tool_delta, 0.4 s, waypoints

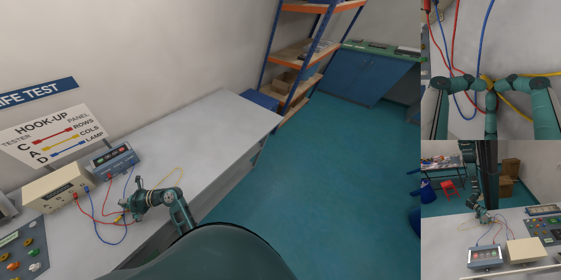R -348 669 202, -65 76 -1, 76 65 1, 14, tips 0 -16 136, 13 8 136, -13 7 136. Base. Camera 682, 0 74 68, 100 0 0

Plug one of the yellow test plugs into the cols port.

R499501504500500500490t500504500i497498501m506497501 B500500500
